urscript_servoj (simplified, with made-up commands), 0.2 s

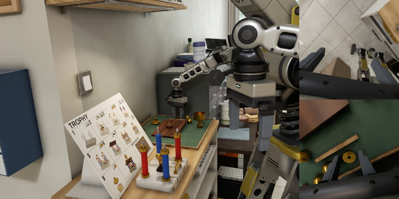R joints 96 102 -125 81 94 -60 -60, 232 -628 24, 0 0 -100, 62 -78 0, 42. L joints 139 77 -119 117 -72 102 -140, 342 344 305, 0 0 -100, 0 -100 0, 110. Torso joints 437. Base. Camera 629 843 535, -15 -96 -25, -98 17 -6
right: servoj([1.6685, 1.7769, -2.1891, 1.4084, 1.6448, -1.0513, -1.0533])
right: rq_move(158)
left: servoj([2.4264, 1.3385, -2.0835, 2.0459, -1.2591, 1.7756, -2.4498])
left: rq_move(0)
set_torso([0.437])
set_base([0.000, 0.000, 0.0000])

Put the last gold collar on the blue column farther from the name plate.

right: servoj([1.6651, 1.7717, -2.1987, 1.4036, 1.6511, -1.0385, -1.0554])
set_base([0.000, 0.000, -0.0002])
